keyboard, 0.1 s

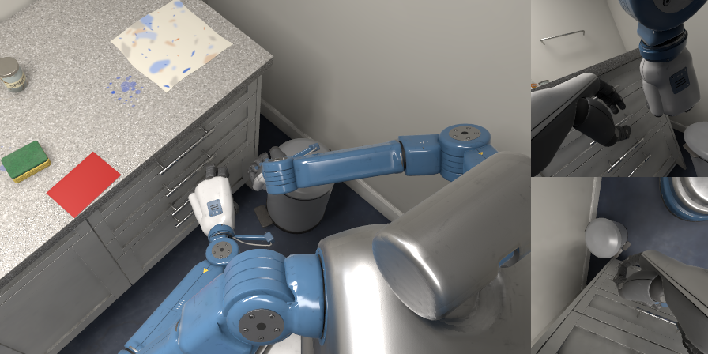R 40 1367 786, -36 32 88, 25 94 -24, 0, tips 47 111 134, 41 156 173, 7 57 91, -14 53 83, -31 53 77. L -63 1353 642, 4 80 60, 33 56 -76, 42, tips 22 -35 177, 33 -98 178, 9 -98 178, -14 -57 94, -31 -55 85. Camera 2102, 3 89 45, 100 -4 0

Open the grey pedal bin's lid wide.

R> f10 L> f10 w1
